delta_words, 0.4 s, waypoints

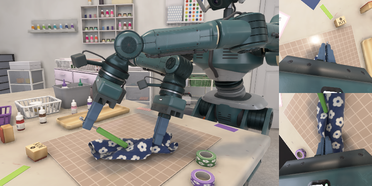R 47 229 471, -30 91 -27, -30 18 94, 2. L -125 165 429, -48 88 -3, -26 -11 96, 5. Base. Camera 271, 0 21 98, 100 1 0

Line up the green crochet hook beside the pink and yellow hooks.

R right 0 close 2 L right 22 up 20 near 29 tipaway 1 tipright 4 close 5 B500500500
